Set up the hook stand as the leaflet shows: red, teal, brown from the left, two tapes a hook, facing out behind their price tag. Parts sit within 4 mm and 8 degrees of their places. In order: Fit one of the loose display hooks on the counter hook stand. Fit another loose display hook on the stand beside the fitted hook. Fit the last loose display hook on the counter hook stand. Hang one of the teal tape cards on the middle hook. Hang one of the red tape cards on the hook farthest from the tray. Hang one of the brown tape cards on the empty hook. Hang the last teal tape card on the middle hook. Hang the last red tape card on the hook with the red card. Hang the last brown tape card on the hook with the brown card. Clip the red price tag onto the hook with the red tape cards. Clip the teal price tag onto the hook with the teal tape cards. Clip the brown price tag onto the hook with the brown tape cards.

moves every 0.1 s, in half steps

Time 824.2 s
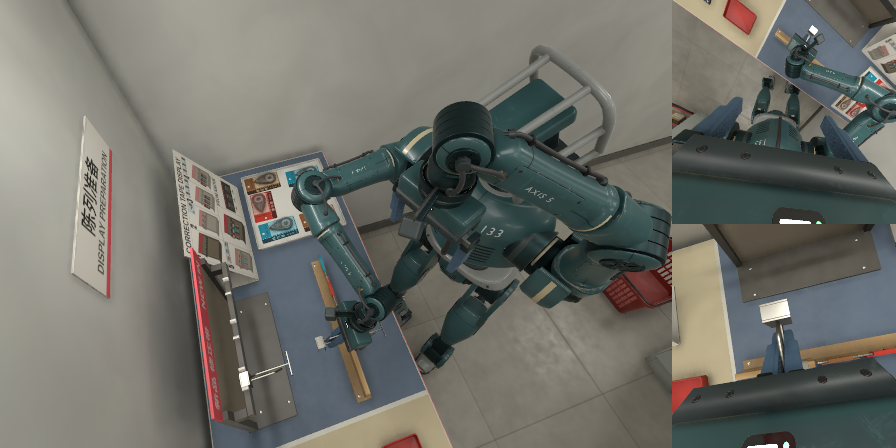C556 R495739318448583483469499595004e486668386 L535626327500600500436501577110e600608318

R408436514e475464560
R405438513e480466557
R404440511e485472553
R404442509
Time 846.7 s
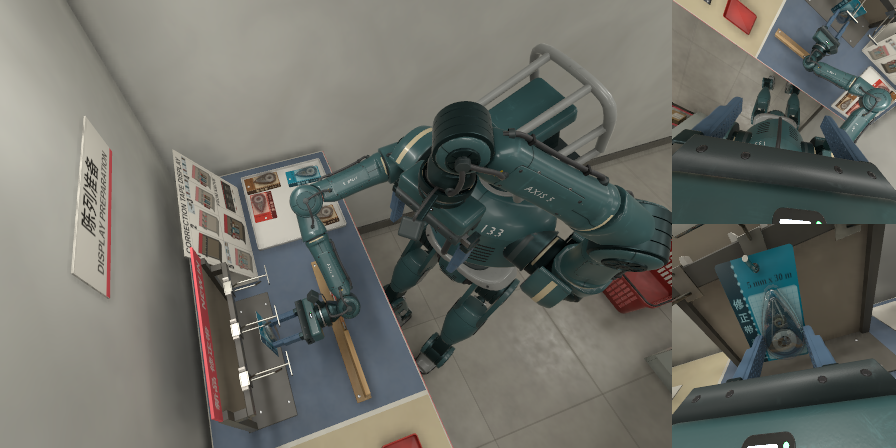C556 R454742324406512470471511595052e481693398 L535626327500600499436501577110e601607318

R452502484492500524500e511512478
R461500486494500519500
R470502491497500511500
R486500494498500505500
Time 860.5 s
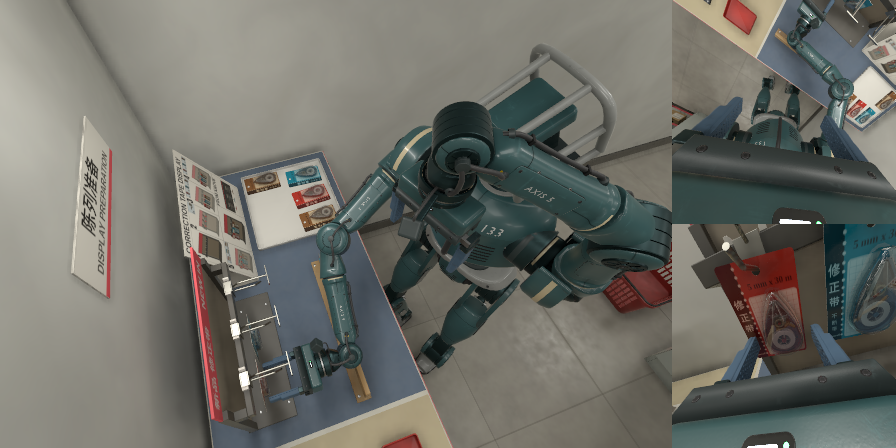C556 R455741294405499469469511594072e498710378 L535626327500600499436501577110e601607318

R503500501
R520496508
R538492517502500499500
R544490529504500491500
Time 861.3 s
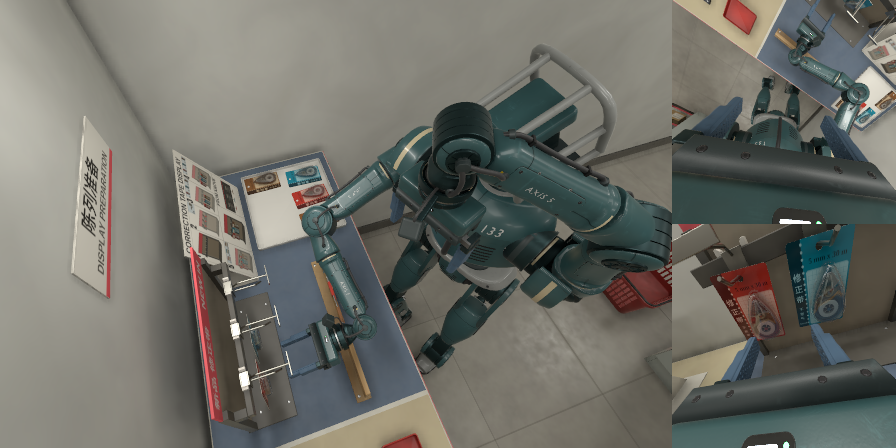C556 R466740307407516467468510594072e487707393 L535626327500600500436501577110e601607318

R507512609510498472500e458488598
R503516611510498472500e464484604
R501518612512498471500e472482607
R499518611512498471500e478476610
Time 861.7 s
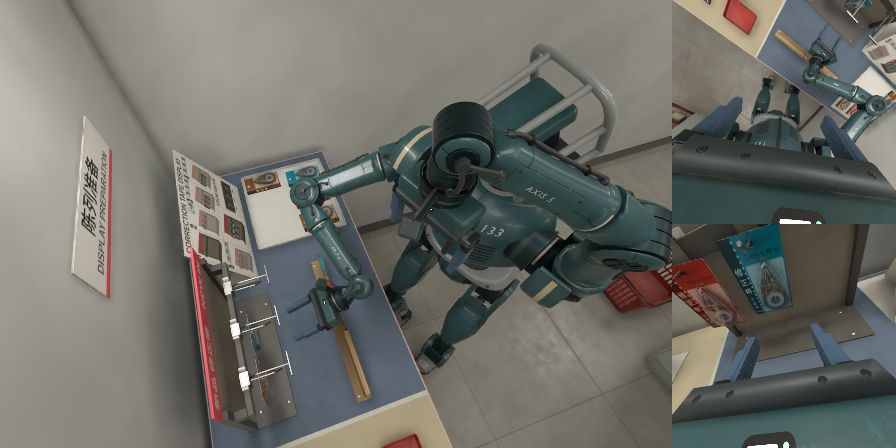C556 R468743334415541467468509594072e479703415 L535626327500600500436501577110e601607318

R499520611512498471500
R497522612512498471500
R497522612514498470500
R499522611514498470500
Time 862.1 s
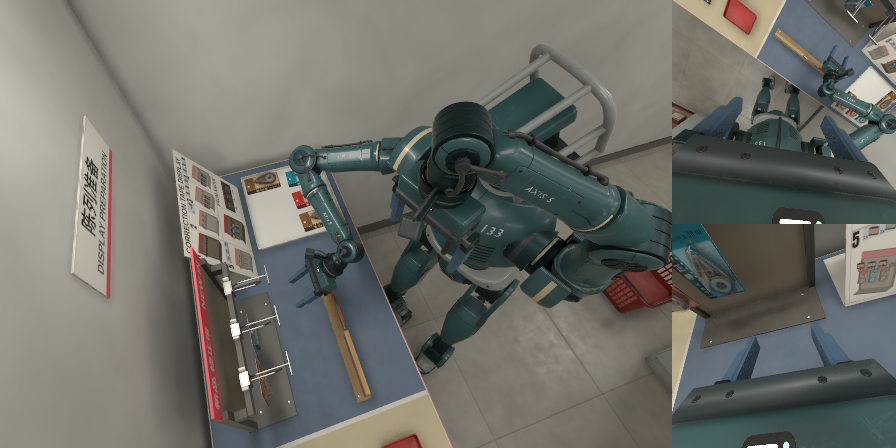C556 R468748358427562470468507594072e479697441 L535626327500600500436501577110e601607318

R500522610516498469500e526454612
R503524611516498469500e538454609
R508522611515498468500e550456605
R512522611515498468500e557458594
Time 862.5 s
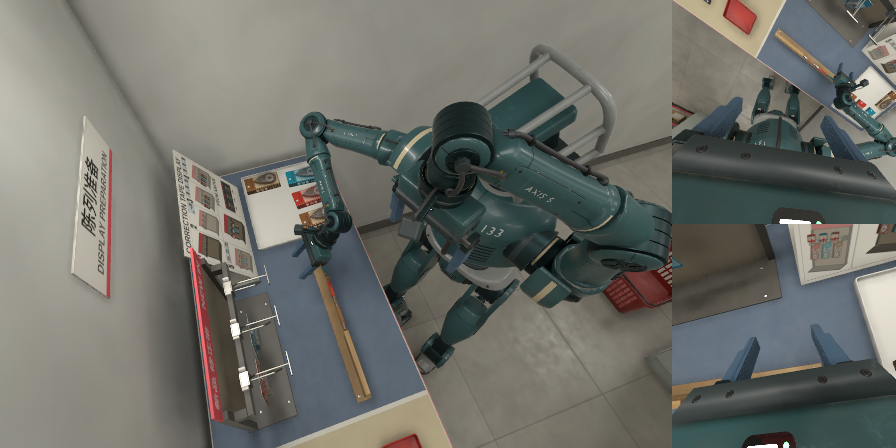C556 R470753382444580477468505594072e487688466 L535626327500600500436501577110e601607318

R515522612516500469500
R519520612514500470500
R525518609514498470500
R528516607513498473500
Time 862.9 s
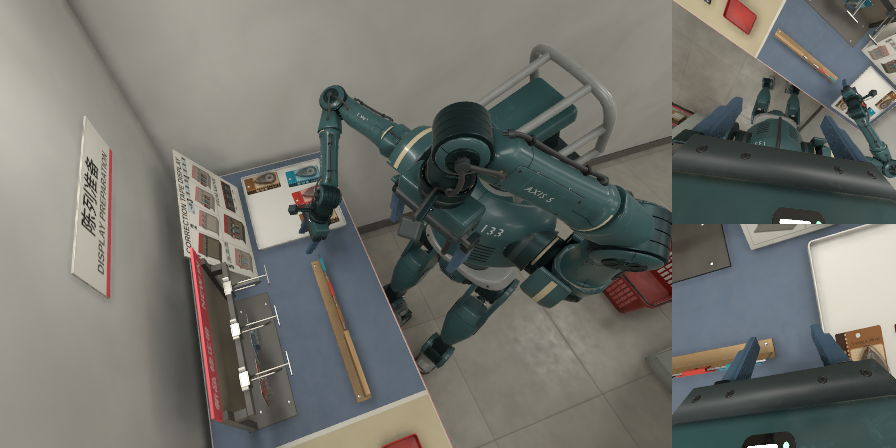C556 R474757407465592485467503595072e503679484 L535626327500600500436501577110e601607318

R532516610514498475500
R536516610512498476500
R537514607512498476500e575468540
R541514605512498476500
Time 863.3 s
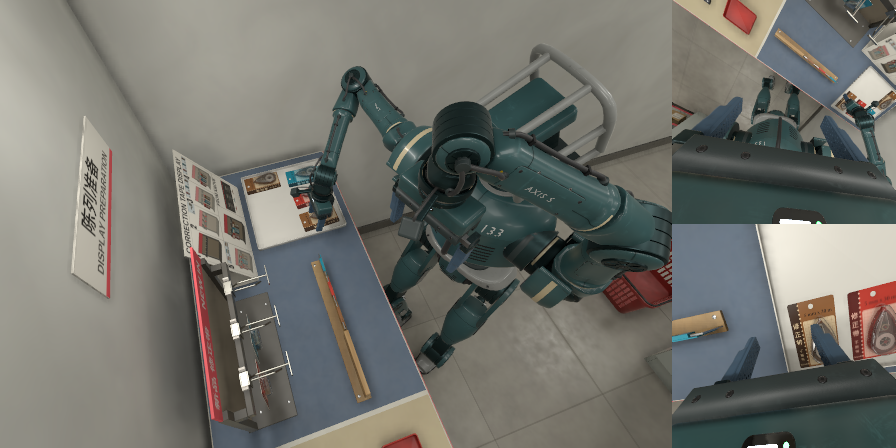C556 R482760430483598493466501594072e520672494 L535626327500600500436501577110e601607318

R539514597510498477500
R530514572510498479500
R519512542509498482500
R508508520
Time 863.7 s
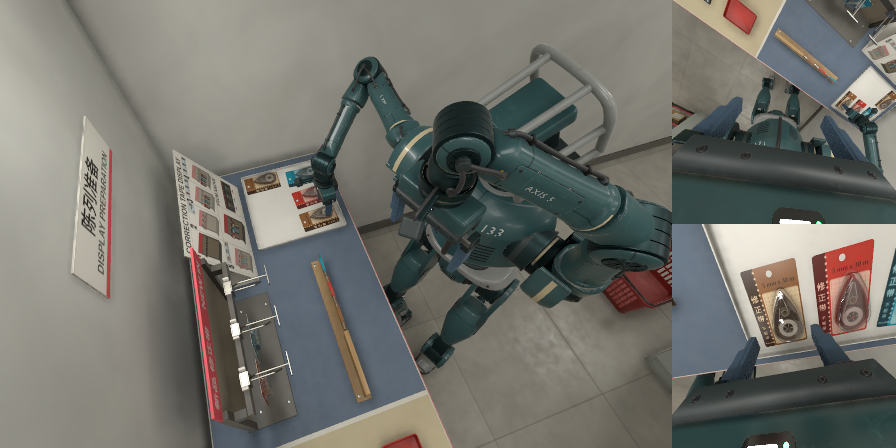C556 R489763446498600499465500594072e527667497 L535626327500600499436501577110e601607318

hold
hold
hold
hold
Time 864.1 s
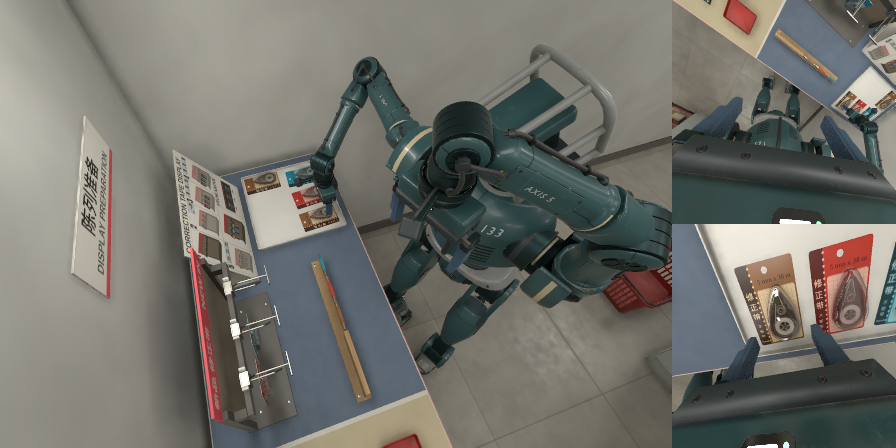C556 R489764447499600500465500594072e527666497 L535626327500600499436501577110e601607318

R500516500499502498497
R500532500
R500542500500500500497
R501544502
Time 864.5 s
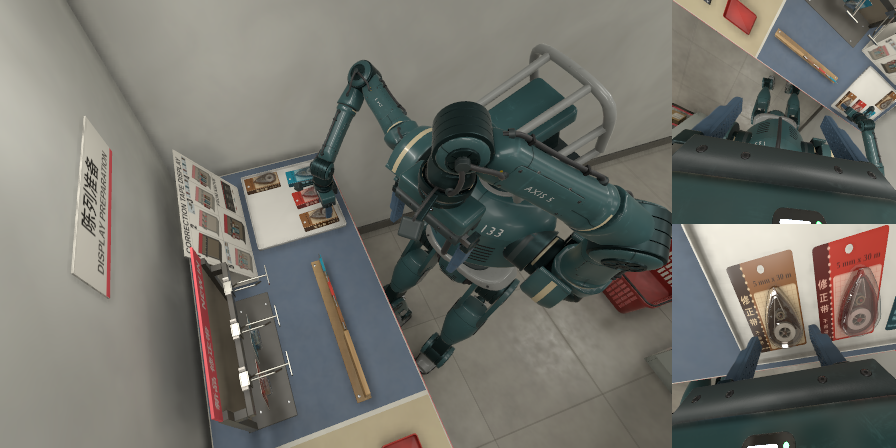C556 R489771447500600500466500594067e523668495 L535626327500600499436501577110e601607318

R501540502500500500497
R500532500
R500518500
hold
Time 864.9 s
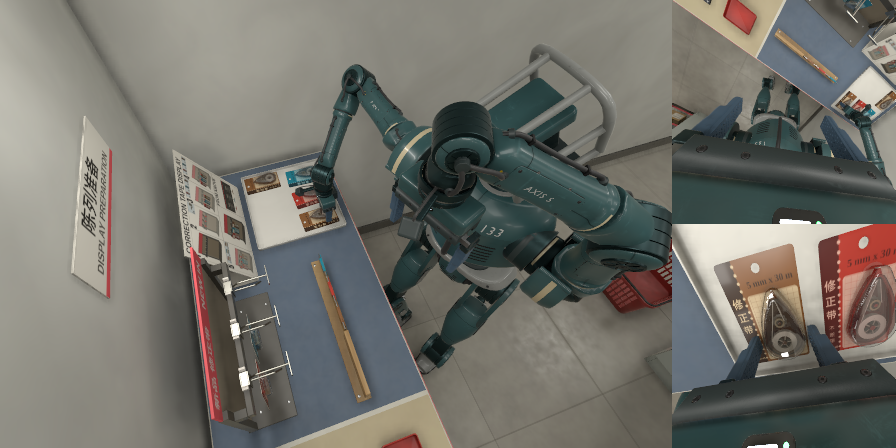C556 R489776447500600500466500594064e518670494 L535626327500600499436501577110e601607318

hold
hold
R500500500500500500497
hold
R500500500500500500497
